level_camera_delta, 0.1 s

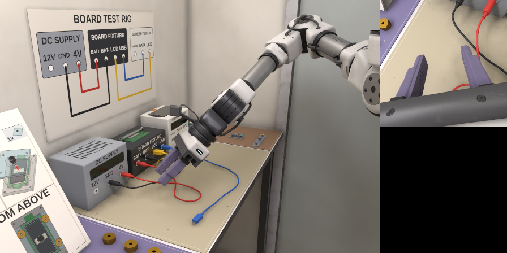R -67 355 702, -70 70 -15, -22 0 98, 47. Base. Camera 430, 0 32 95, 100 0 0

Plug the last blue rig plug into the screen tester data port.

R520500487500481499500 B500500500
